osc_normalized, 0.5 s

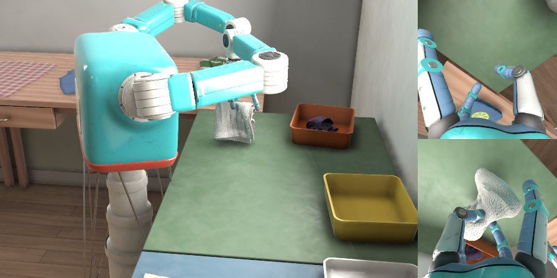R 369 64 934, 0 1 -100, 57 82 0, 6, tips 0 -13 120, 77 0 121, 0 6 123, -76 0 122. L 438 243 924, 1 0 -100, -43 -90 0, 37, tips 0 25 123, 96 0 109, 0 -25 123, -96 0 108. Base. Camera -156 -1454 1545, 25 87 -42, 96 -28 0

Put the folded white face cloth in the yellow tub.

[0.012, -0.664, 0.176, -0.008, 0.000, -0.683, 1.00, 0.000, -0.003, 0.006, -0.010, 0.000, 0.004, 0.000, 0.000, 0.000, 0.000, 0.000, 0.000, 0.000, 0.000, 0.000, 0.000, 0.000, 0.000, 0.41, 0.000, 0.000, 0.000, 0.000, 0.000, 0.000, 0.000, 0.000, 0.000, 0.000, 0.000, 0.000, 0.000, 0.000, 0.000]
